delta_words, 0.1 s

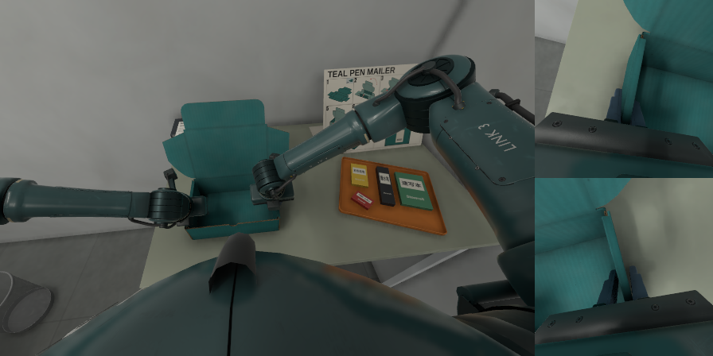R 21 526 349, 9 94 32, 99 -12 8, 21. L -218 527 324, -6 87 50, 99 0 12, 9. Base. Head -7 50. Camera 550, 0 76 65, 100 0 0

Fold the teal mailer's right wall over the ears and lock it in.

R right 4 down 4 away 2 tipright 1 close 7 L down 9 away 1 tipaway 2 close 3 B500500500
